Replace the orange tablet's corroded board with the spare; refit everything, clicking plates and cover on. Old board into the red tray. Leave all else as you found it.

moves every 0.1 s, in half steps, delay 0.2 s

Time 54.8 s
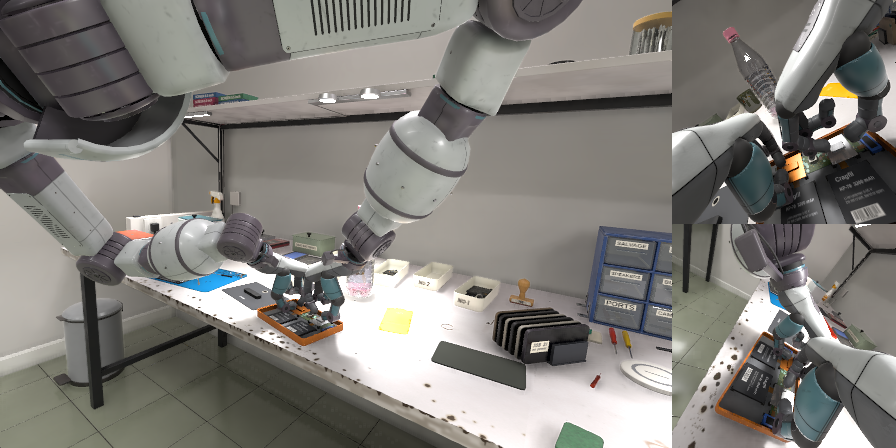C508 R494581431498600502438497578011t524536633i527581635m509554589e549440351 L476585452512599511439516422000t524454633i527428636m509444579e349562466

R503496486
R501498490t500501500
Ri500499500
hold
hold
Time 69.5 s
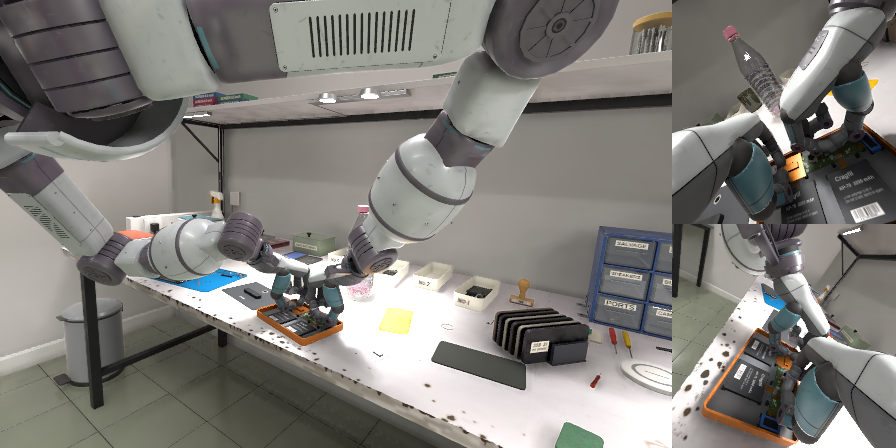C508 R494586436493599507440490580000t523550631i529563633m508556579e551451346 L476585452511599511439515422000t524453633i527428637m509444579e349562466

L501496501
hold
L503500503
L501500501
hold
hold
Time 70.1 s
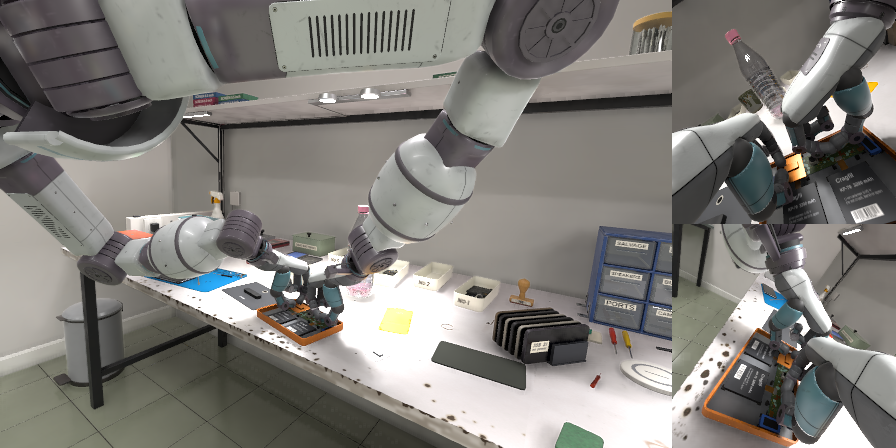C508 R494586436493599507440490580000t523550631i529564633m508556579e551451346 L476583452511599511439515422000t524454633i527428637m509444579e350562466

hold
hold
hold
L504504504
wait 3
R503518500 L501496501
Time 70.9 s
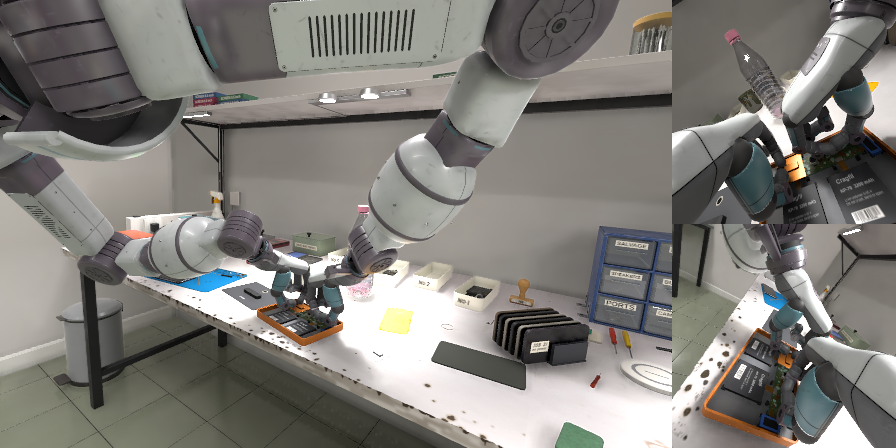C508 R494586436493599507440490580000t523550631i529564633m508556579e551451346 L476583452511599511439515422000t524454633i527428637m509444579e350562466

L500488503
R504514501 L493480510
R504512501 L479478518e480486520
R501510501 L458484534e451484527
R501508501 L436494547500502500500e422482527
R503506500t502510495i501492496m500499503 L424502554e404482525
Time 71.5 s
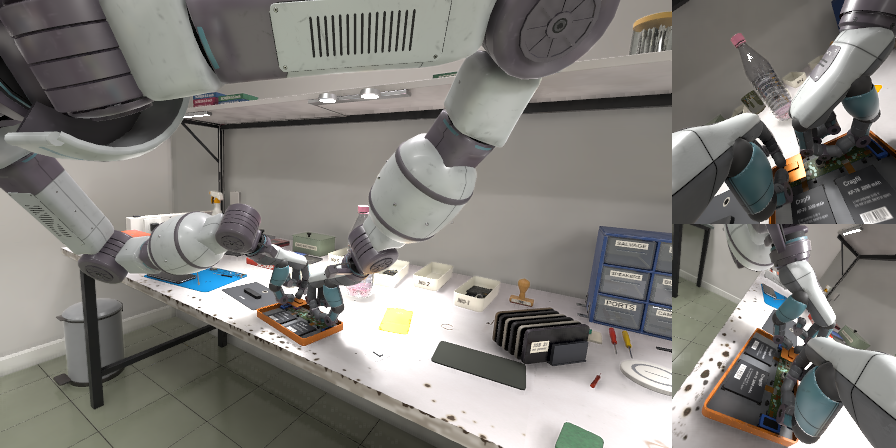C508 R494586436493599507440490580000t523550631i529564633m508556579e551451346 L474579454511599511439515422000t524454633i527428637m509444579e348560468

R503504500t501499499i499503500m500498509 L424506557e402478521
R501500501t501492502i498511502 L438520545e417484513
R501496501t501491502i498512502 L456534533e435490503
R503494500m500500503 L477538517
R501492499t500495501m500500503 L492532506
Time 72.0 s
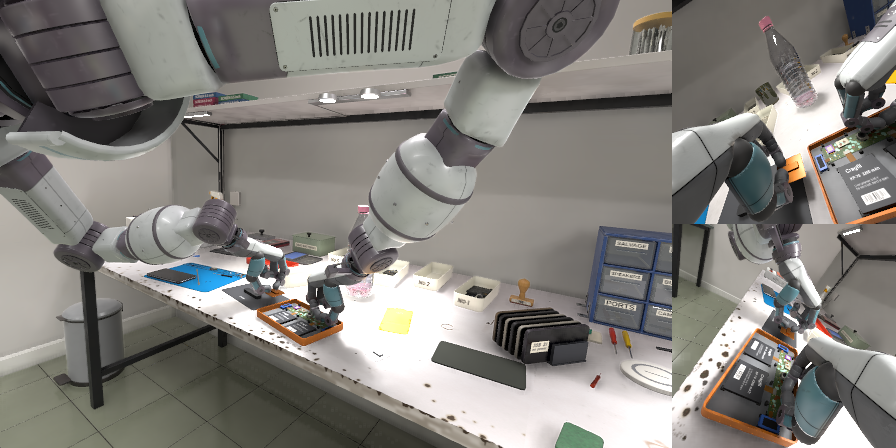C508 R494586436493599508440490580000t524548631i528567634m508554586e551451346 L456580466511599511439516423000t524454633i527428637m509444579e326555474

R499492499t500498500 L500526500
R496492501m500500503 L500518500t502488493i503514492
R493494504499500499500m500500503 L500510500t501496498i501505498
R490496504 Lt500501500i499500500
R489498506497500497500m500501502 L501510499i499499500
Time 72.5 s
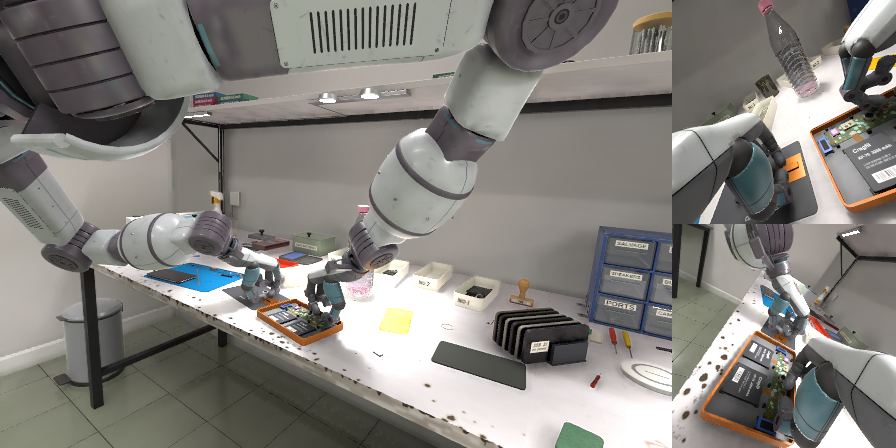C508 R494583436493599508440490580004t524540633i526576635m508554590e551449346 L453586468511599511439516423000t524453633i527428637m509444579e321556472

R486500506 Lt499502500
R484502507497500497500 L500502500t500502501i500498500
R486502506 L500492500t500504501i499497500
R487500507497500497500 L500478500t500508502i499493501m500501502
R487500504 L501466499t500510501i499492500m500501507e508490514
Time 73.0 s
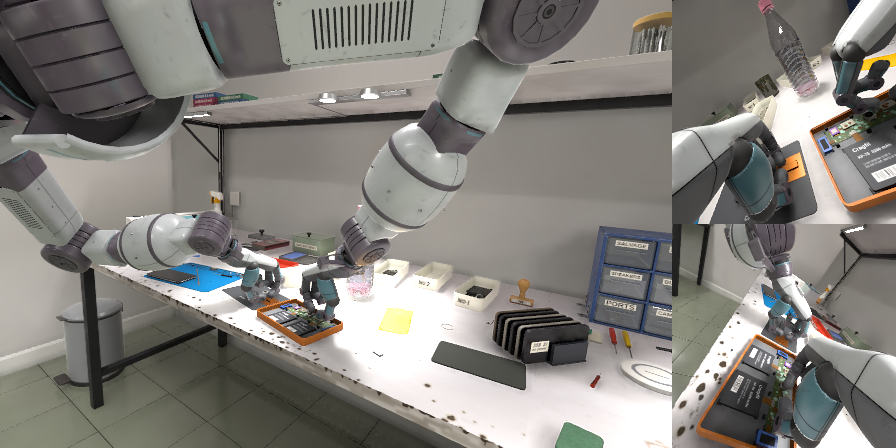C508 R490583437495600506440492580005t524540633i526576635m508554593e550445352 L453587468511599511439515422000t524454632i527427636m509444579e321556472

R489500503 L501458499499500499500t500511502i499491499m500500507
R493502501 L504458496496500499500t500511502i499491499m500500508
L510464484487498499500t500511501i498490499m500500507
L517472477480494494500t500511502i498490503m500501506
L523482472475492492500t498511508i497491508
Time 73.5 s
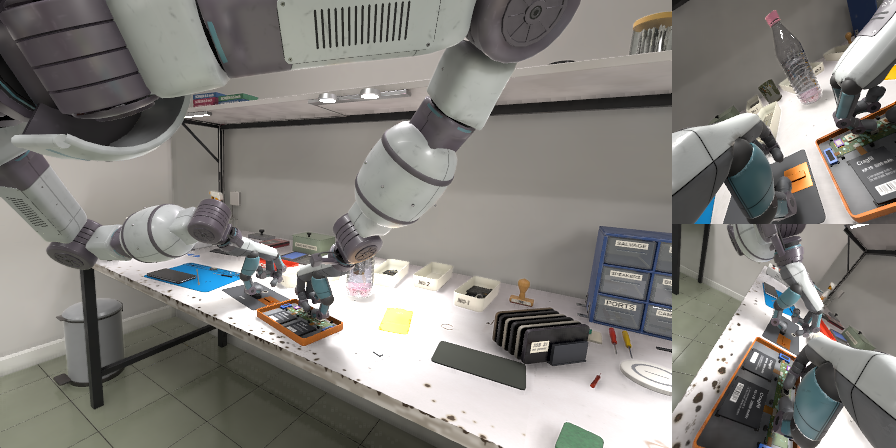C508 R488583438496600504440494580005t524540633i526576635m508554593e549444357 L454578468512599510439515422017t524467634i526415636m509445586e323554474

L524492467470492490500t496511513i497491513e520516483
L525496463469494492500t498509514i498490515
L527496465469494492500t500508511
L527498465467492490500t502505506i500495505
L525500463469492489500t502502503
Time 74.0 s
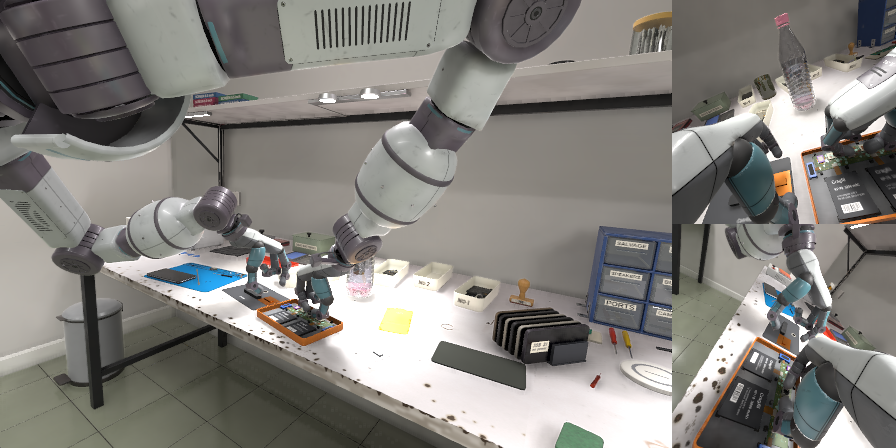C508 R488583438496600504440494580005t524540633i526576635m508554593e549444357 L460574459519598488444500417042t521485647i521399649m509446592e329558471

L524498465470492490500i500499501
L523500466470492490500t501501500
L521502470475494492500t498501499e507518476
L517506477480496494500
L511508486487496496500
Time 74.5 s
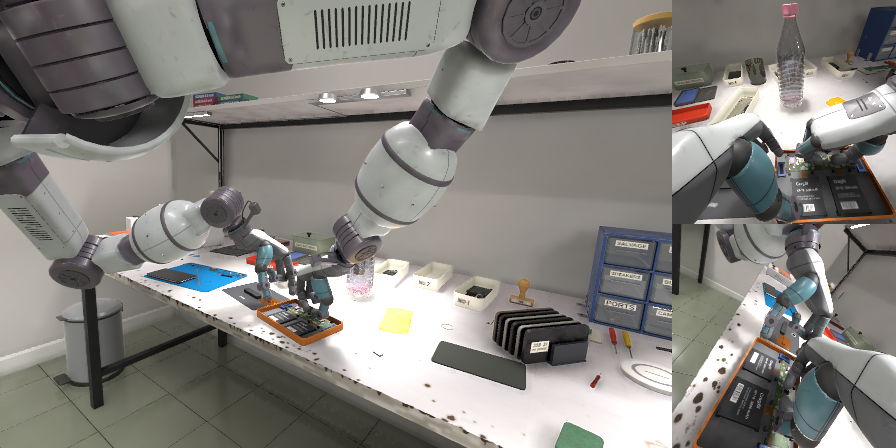C508 R488583438496600504440494580005t524540633i526576635m508554593e549444357 L467573449528589463449482416049t523489654i521394655m509446592e332565463

L507512490492498497500
L503514494
L501514499
hold
L500504500
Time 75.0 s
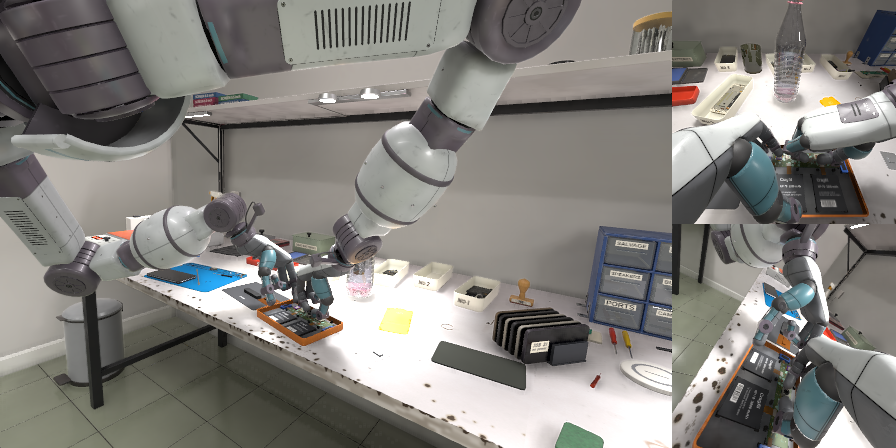C508 R488583438496600504440494580005t524540633i526576635m508554593e549444357 L470575445532583454450474417049t521490653i521394655m509446592e333568459

hold
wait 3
R499498499 L499498499
hold
R499498499
hold
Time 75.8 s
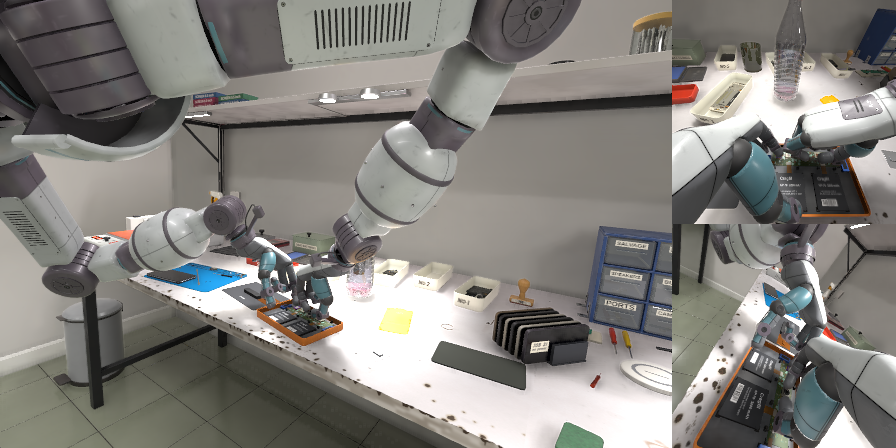C508 R488583438496600504440494580005t524540633i526576635m508554593e549444357 L470576445532583454450474417049t521490653i521394655m509446592e332568458

hold
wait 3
R499502507501500501500 L500502500500498500500
R499504513504500504500 L500506500
R499508516507500507500 L500508500500498500500
R499508513507500507500 L500508500
